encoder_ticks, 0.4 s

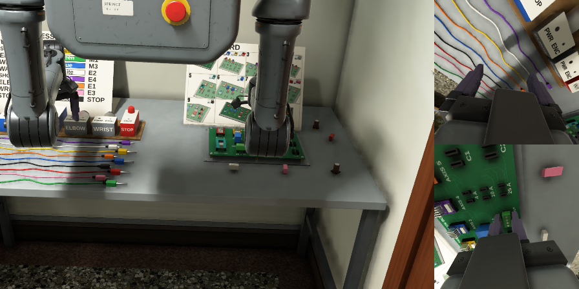R joints -7 0 4 100 15 -93 72, 388 -293 43, 1 0 -100, -100 1 -1, 23. L joints -7 0 10 110 7 -103 23, 380 320 102, 0 0 -100, 64 -77 0, 94. Torso joints 519. Base. Camera -847 -104 696, 88 -4 -47, -1 -100 5
1967,2051,2091,3191,2218,989,2864,23,1966,2051,2157,3298,2130,876,2312,94,519,0,0,2048

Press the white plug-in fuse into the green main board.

1962,2060,2082,3225,2222,958,2870,23,1965,2051,2157,3299,2130,876,2312,94,519,0,0,2048
